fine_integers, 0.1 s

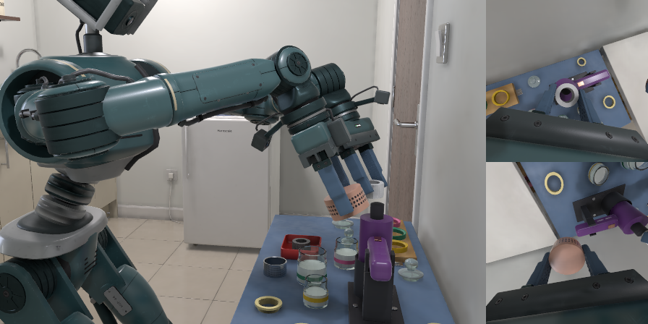R 555 -286 228, 45 -5 -89, 9 100 -1, 56. L 605 -107 210, 45 -27 -85, -53 -85 -1, 40. Base. Camera 544 -1045 435, -18 96 -20, 98 18 0
55537,-28621,22841,1106,26664,-437,5644,60472,-10715,21025,27818,-8076,7877,4034,0,0,0

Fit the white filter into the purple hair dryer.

55525,-28578,22850,1102,26663,-420,4693,61482,-11236,20823,27801,-8067,7915,3843,-2,9,1
